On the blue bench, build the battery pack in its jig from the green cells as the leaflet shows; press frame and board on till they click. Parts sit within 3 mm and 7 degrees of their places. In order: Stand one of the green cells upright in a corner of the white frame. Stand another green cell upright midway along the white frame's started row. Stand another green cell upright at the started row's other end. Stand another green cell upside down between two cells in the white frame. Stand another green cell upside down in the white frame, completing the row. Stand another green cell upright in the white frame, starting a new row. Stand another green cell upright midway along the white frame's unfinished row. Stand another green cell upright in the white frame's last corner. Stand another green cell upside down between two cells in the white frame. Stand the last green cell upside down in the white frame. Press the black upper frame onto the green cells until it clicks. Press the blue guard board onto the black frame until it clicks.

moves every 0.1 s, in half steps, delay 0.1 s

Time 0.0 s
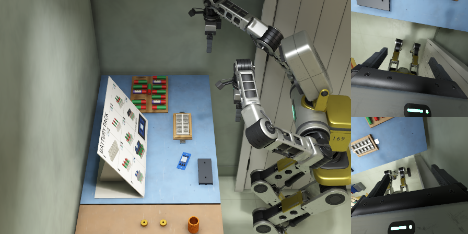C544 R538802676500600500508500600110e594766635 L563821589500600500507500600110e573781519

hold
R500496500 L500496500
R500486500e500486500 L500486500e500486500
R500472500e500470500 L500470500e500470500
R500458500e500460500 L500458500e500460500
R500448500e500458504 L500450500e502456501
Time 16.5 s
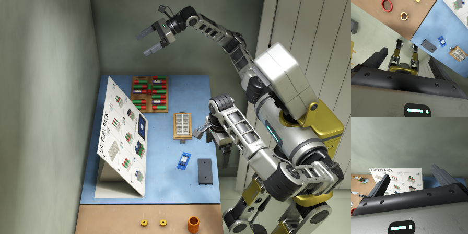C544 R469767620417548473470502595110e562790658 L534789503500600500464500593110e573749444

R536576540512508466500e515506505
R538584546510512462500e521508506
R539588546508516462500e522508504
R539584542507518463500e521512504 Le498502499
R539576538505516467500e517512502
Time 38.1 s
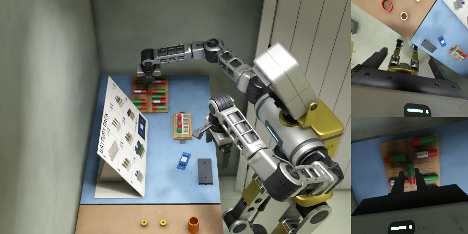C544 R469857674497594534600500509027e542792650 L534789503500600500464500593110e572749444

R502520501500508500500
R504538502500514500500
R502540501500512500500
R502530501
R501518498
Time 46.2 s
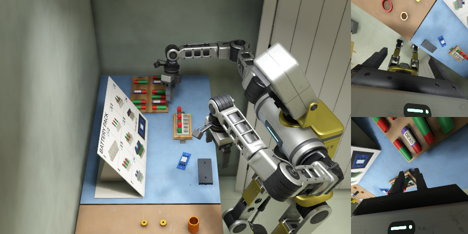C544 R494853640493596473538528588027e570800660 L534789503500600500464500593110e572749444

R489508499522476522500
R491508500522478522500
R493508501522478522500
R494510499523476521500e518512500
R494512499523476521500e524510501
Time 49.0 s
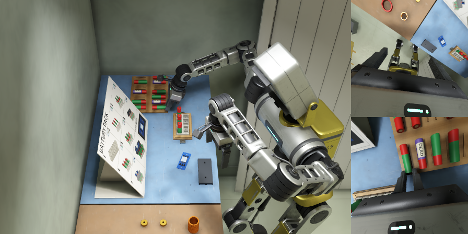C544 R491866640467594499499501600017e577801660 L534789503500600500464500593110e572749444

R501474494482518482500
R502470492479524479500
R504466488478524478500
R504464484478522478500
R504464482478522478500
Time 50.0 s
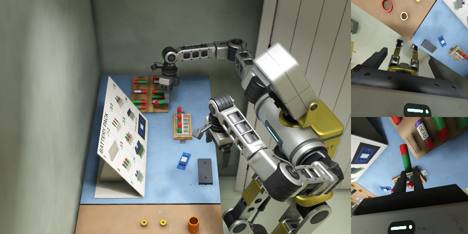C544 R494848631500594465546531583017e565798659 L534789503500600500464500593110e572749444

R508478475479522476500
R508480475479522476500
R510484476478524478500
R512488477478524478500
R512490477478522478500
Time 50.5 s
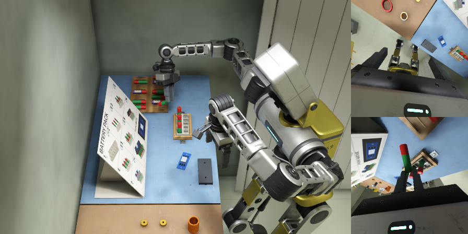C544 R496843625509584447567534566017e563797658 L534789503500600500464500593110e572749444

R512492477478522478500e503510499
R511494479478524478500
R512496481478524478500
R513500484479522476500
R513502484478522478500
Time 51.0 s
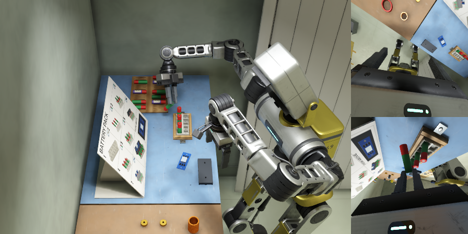C544 R499841619513569429586529543017e564798659 L534789503500600500464500593110e572749444

R513504487478522478500
R516504490478522478500
R514506494478524478500
R515508496478524478500
R513510500478522478500
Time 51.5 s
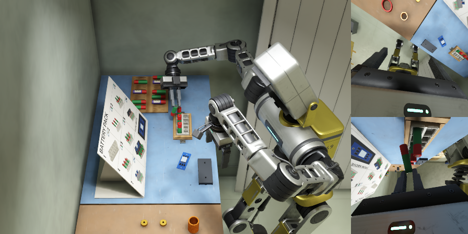C544 R503843616508550414597515518017e569800659 L534789503500600500464500593110e572749444

R513512502478520478500
R512514504481520479500
R507510504487514485500
hold
hold
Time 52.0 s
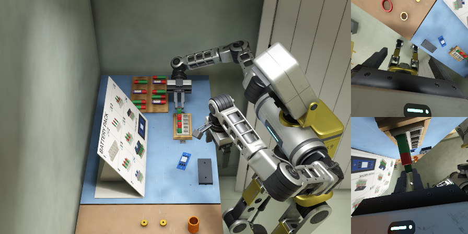C544 R505845617501534406600500501017e572801660 L534789503500600500464500593110e572749444

hold
R500504500
R500508500
R500510500
R501512498
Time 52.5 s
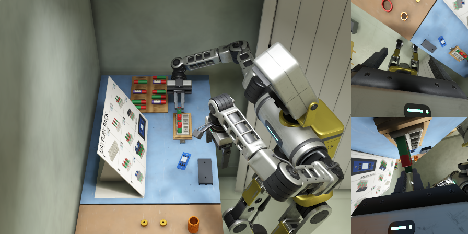C544 R505847617501534406600500501017e571801660 L534789503500600500464500593110e572749444

R501512498e498508499
R500512500
R499510502
R500508500
hold
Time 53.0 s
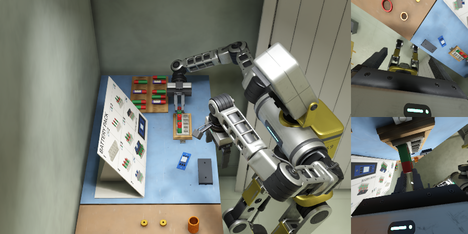C544 R505850617501534406600500501017e570802659 L534789503500600500464500593110e572749444

hold
hold
R500500500500500500510
R500500500500500500506
hold
hold
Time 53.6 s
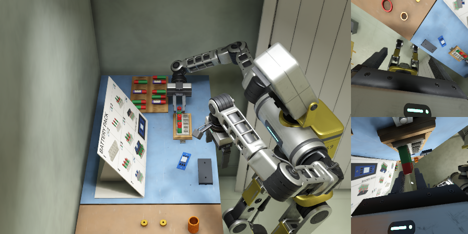C544 R505850617501534406600500501023e570802659 L534789503500600500464500593110e572749444

R499498502503496504500
R501490503510490512500
R502484505518484518500
R501482512521480520500
R498482517522478522500
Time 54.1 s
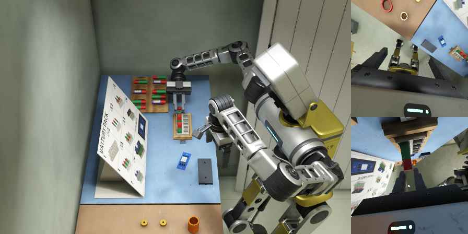C544 R505847618506545411599510512023e570801660 L534789503500600500464500593110e572749444

R496482521522476522500
R496484525522476522504
R495486529522478522500
R493490532522478522500
R491494536524476523500
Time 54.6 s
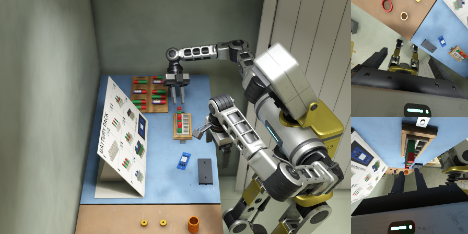C544 R504843625512563423591524534027e569799660 L534789503500600500464500593110e572749444

R488498537524476523500
R488500538522478522500
R488502543521478524500
R488504543522478522500
R485508544522478522500
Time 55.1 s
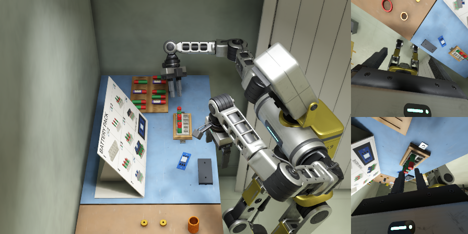C544 R501843635511580441574533558027e567798659 L534789503500600500464500593110e572749444

R485510544522476522500
R485512544522476522500e503506499
R485512544524478523500
R485514544524478523500
R485514544522478522500
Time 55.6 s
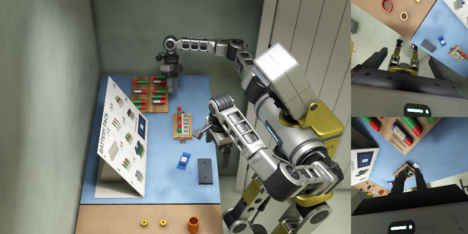C544 R497846647503592462552531579027e567798659 L534789503500600500464500593110e572750444

R486516542522478522500
R484518541524478523500
R486518538523478525500
R487518536521478524500
R488518532522478522500
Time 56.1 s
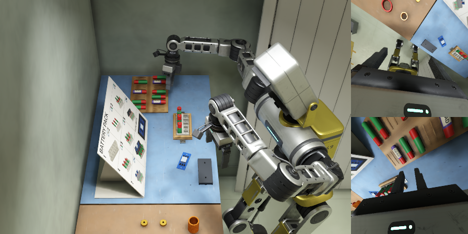C544 R493851659486598483526520594027e572799660 L534789503500600500464500593110e572750444

R489518530522478522500e524514501
R491518527522478522500e531516500
R491518522524478523500e531514500
R493520519521480520500
R496518513513486513500
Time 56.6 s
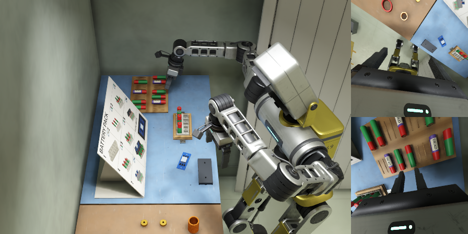C544 R491855665470595498505504600027e580803660 L534789503500600500464500593110e572749444

R498514508505494507500
R498508504
hold
hold
hold
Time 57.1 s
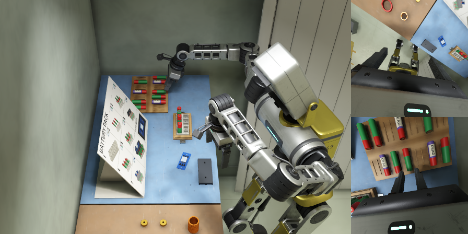C544 R490858667466594500500500600027e581803660 L534789503500600500464500593110e572749444

R500518500500496500500
R499536502500494500500
R499538502500496500500
R500530500
R500518500
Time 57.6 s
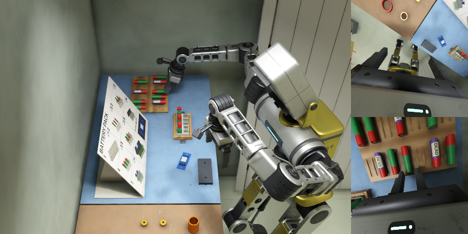C544 R490865667466594499497500600027e580803660 L534789503500600500464500593110e572749444

R500508500
R500502500
hold
R500500500500500500486
hold
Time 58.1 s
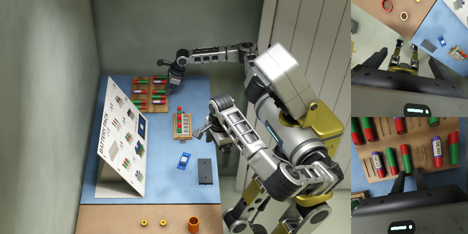C544 R490866667466594499497500600017e580803660 L534789503500600500464500593110e572749444

hold
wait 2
R500492500497502496500
R499482497493508492500
R500474491487514487500
R501468485481520479500
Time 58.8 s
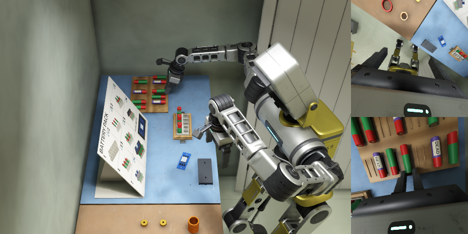C544 R490863666471596496503505600017e577802660 L534789503500600500464500593110e572749444

R502464479479522476500
R501462471476522477500
R504464466478524478500
R504464462478524478500
R503466454479522476500
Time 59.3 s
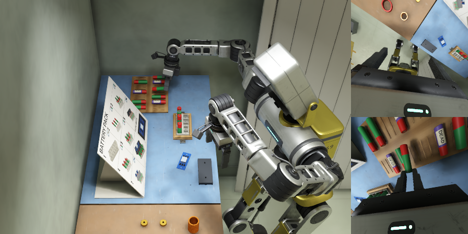C544 R491854660488597482525521595017e568798659 L534789503500600500464500593110e572749444

R503468450479522476500e470496494
R504472446478522478500
R505474445478524478500
R507478441476522477500
R506480438476522477500
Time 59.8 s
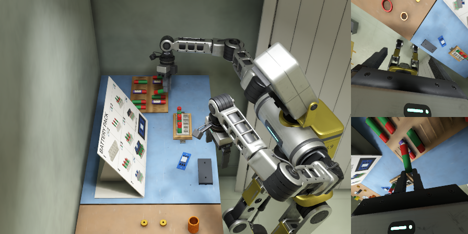C544 R492846645502593463550531581017e562797658 L534789503500600500464500593110e572749444

R507484436478522478500
R509486437479522476500
R511488438478524478500
R511490438478524478500
R512494441478522478500
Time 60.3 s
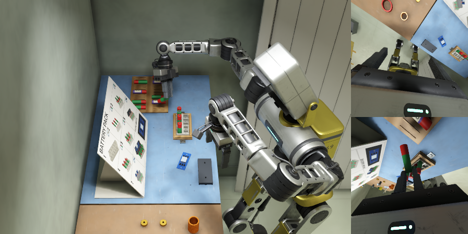C544 R494842627512580441574533558017e560796658 L534789503500600500464500593110e572749444

R511496443476522477500
R512498445476524477500
R514500449478524478500e514512503
R516502454478522478500
R516502459478522478500
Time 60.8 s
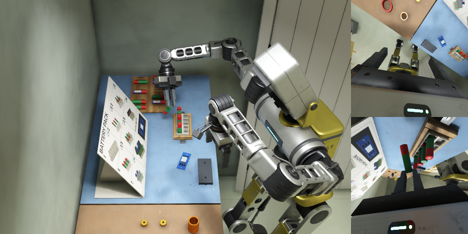C544 R497842614512564424589526537017e562797658 L534789503500600500464500593110e572750444

R520506465478524478500
R521506472478524478500
R521508479478522478500
R521510486478522478500
R520512492479520479500
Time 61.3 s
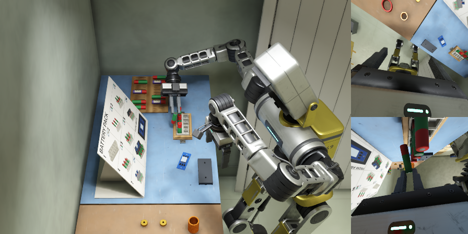C544 R503844605507545411599511513017e569799660 L534789503500600500464500593110e572749444

R517512497483518480500e526514502
R511508501490512488500
hold
hold
hold
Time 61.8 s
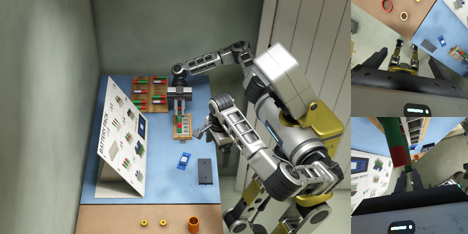C544 R505845605500535406600500501017e573801660 L534789503500600500464500593110e572749444

R500502500
R500508500
R500512500
R500512500
R499510502
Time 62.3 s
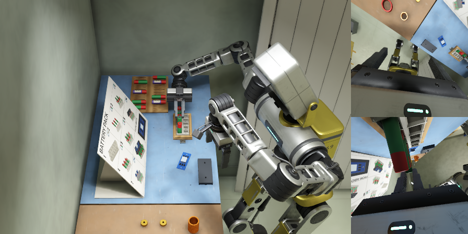C544 R505848605501535406600500501017e572801660 L534789503500600500464500593110e572749444

R499510502
R500510500
R501508498
hold
hold
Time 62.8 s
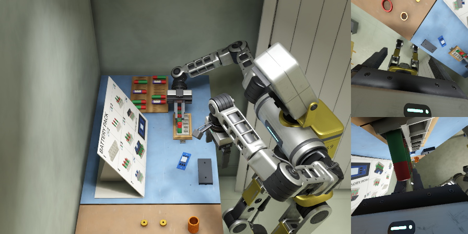C544 R505850605501535406600500501017e571801660 L534789503500600500464500593110e572749444

R500500500
R500500500498500499500
hold
hold
R500500500500500500510
R500500500500500500506
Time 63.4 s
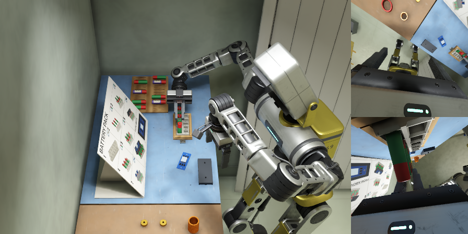C544 R505850605501534406600500501027e571801660 L534789503500600500464500593110e572749444

hold
hold
R500496500504496504500
R499490502512488513500
R499486506516482517500
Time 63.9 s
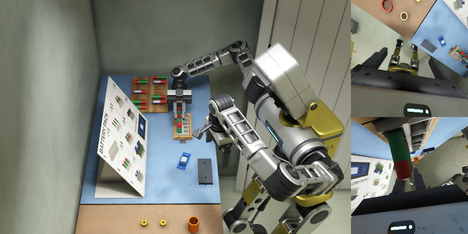C544 R505848605504539408600506507023e570801660 L534789503500600500464500593110e572749444

R499482511521480521500
R498482517522478522500
R497480523522476522500
R494482526522476522504
R492484530522478522500
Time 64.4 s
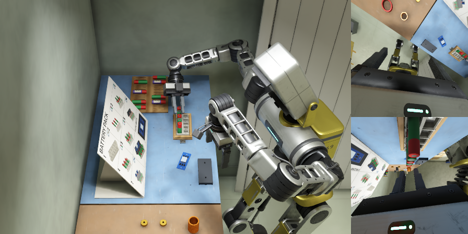C544 R505844610511557419594521528027e569799660 L534789503500600500464500593110e572749444

R492486534522478522500
R490488538522478522500
R488490538521476524500
R487494540521476524500
R488500543522478522500
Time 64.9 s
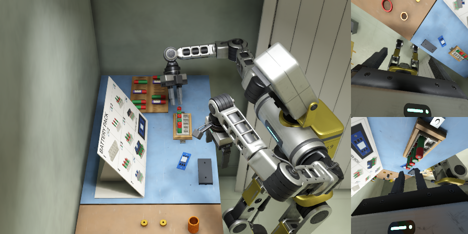C544 R502841620512575435579532552027e567798659 L534789503500600500464500593110e572749444

R486504547522478522500
R486506547522478522500e498502499
R486508547524478523500e498508499
R485510548524478523500
R485514548522476522500
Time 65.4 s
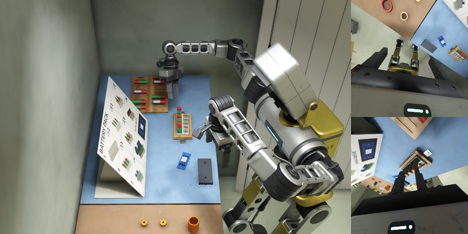C544 R498843633506589455559533574027e567798659 L534789503500600500464500593110e572749444

R486516547522476522500
R484518546522478522500
R485520544522478522500
R486520542521478524500
R487520540523478525500
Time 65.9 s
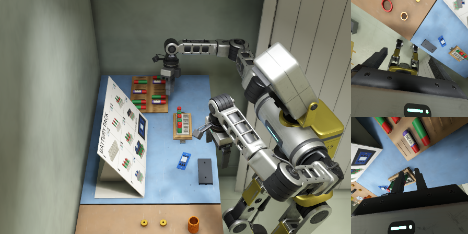C544 R494848646492597476532525591027e569799660 L534789503500600500464500593110e572749444

R488522538524478523500
R488522537522478522500
R490522533522478522500e524516501
R490522529522476522500e529514501
R491522522521476524500e533510501
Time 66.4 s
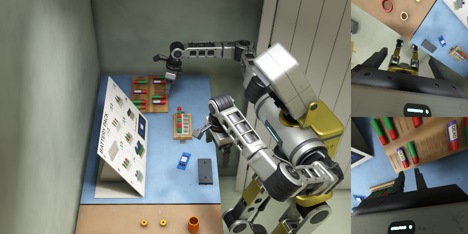C544 R491854655474596493507509599027e576801660 L534789503500600500464500593110e572749444

R493520519519480521500e527508500
R496520513513488513500
R497516510507494508500
R500508504
R502502501502500501500
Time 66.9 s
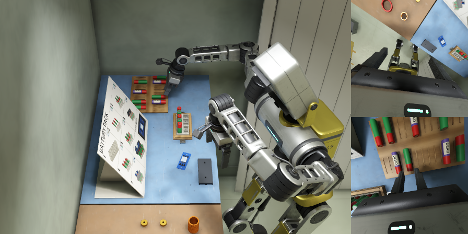C544 R490858658466594499498500600027e581802660 L534789503500600500464500593110e572749444

R500500500
hold
hold
R500520500500498500500
R500538500
R500540500
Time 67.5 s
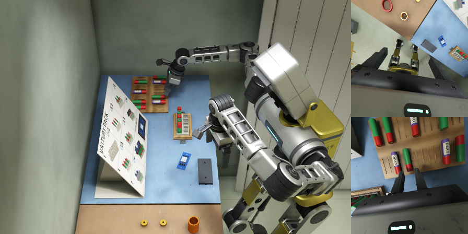C544 R490861658466594500498500600027e580802660 L534789503500600500464500593110e572749444

R500530500
R501516498
R500508500
R498502499
hold
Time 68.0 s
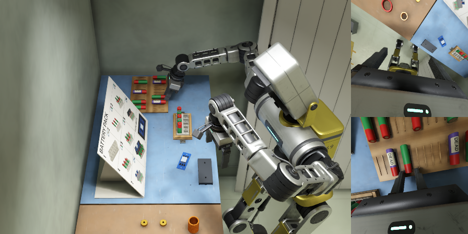C544 R490867658466594500498500600027e579802660 L534789503500600500464500593110e572749444

hold
R500500500500500500486
hold
hold
hold
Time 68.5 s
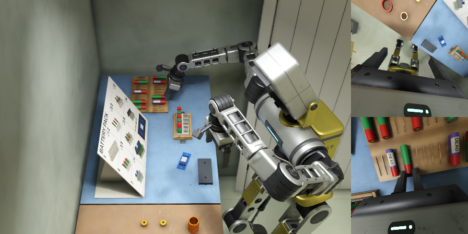C544 R490867658466594500498500600017e579802660 L534789503500600500464500593110e572749444

R500500500498500499500
R500494500491506496500
R503486499485514490500
R504478497479522488500
R505474494476526486500e489502499
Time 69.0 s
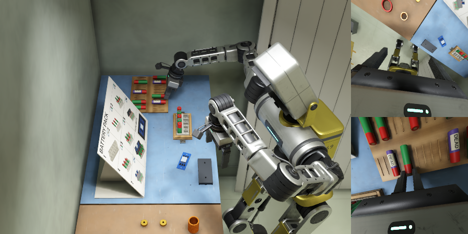C544 R490864658471595493507510599017e577801660 L534789503500600500464500593110e572749444

R506470492476526486500e489502499
R508468488474526485500e489502499
R511468487474526485500
R513468487474524485500
R513466484474524485500
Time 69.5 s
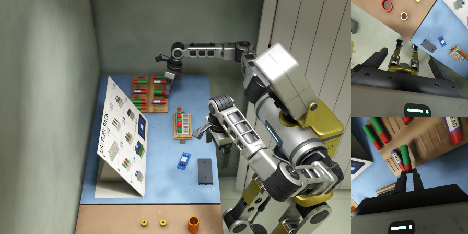C544 R493855655481595476533530590017e575802660 L534789503500600500464500593110e572750444

R514466480475526483500
R515470479475526483500
R517472479474526485500
R518474478476526486500
R519478476476526486500
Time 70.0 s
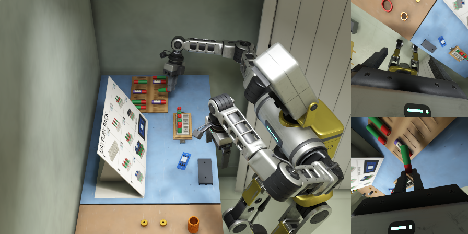C544 R497847649486590458558542570017e576802660 L534789503500600500464500593110e572749444

R520482474474526485500
R520484474474526485500e516512499
R520484474474524485500e514516498
R520486474474524485500
R518490473474526485500
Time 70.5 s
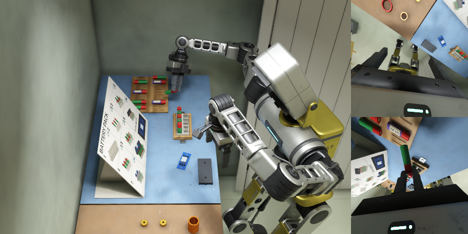C544 R502843642486579441578546542017e580805660 L534789503500600500464500593110e572749444

R518492473474526485500
R518494473474526485500
R518494473474526485500
R517496475474526485500
R517498475474524485500
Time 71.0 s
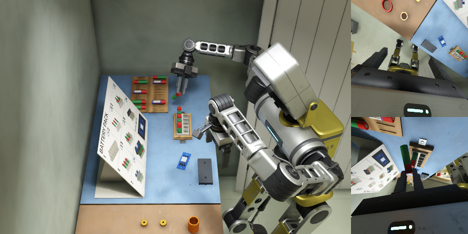C544 R507841635480566427591540511017e588807659 L534789503500600500464500593110e572749444

R515500474474524485500
R514502476474526485500e534520490
R512504477474526485500e535522488
R511504479476526486500e533520487
R510506480476526486500
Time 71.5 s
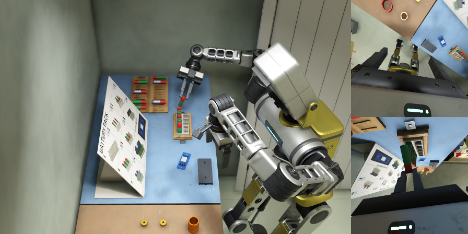C544 R510842628470551419595525480017e597812656 L534789503500600500464500593110e572749444

R507508481474526485500
R504510482474526485500
R504510484476524486500
R504512488478522487500
R503514490481518488500
